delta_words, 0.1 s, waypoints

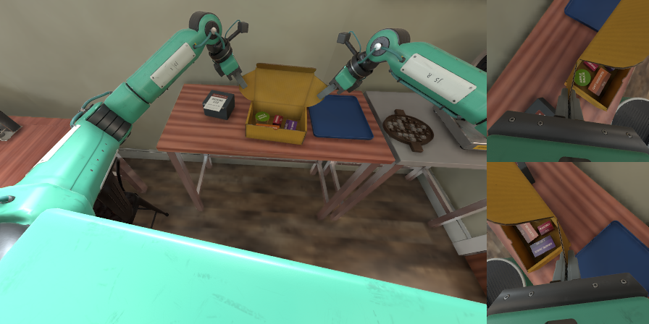R 269 392 563, -40 86 30, 61 0 80, 2. L -1 384 614, 48 86 14, 27 0 -96, 2. Base. Camera 532, 0 81 58, 100 0 0

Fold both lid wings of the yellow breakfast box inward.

R left 5 down 1 near 6 cw 9 close 2 L right 4 up 1 near 7 ccw 9 close 2 B500500500
